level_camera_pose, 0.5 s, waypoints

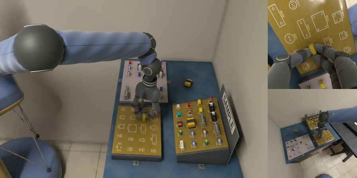R 53 885 817, -6 100 -1, -86 -5 50, 3, tips 0 -14 177, 15 13 179, -15 10 177. Base. Camera 928, 0 67 74, 100 0 0
R513721454494600499414495550003t500500500i500500500m500500500 B500500500

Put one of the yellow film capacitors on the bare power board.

R513721454494600499414495550012t500496500i500505500m500504500
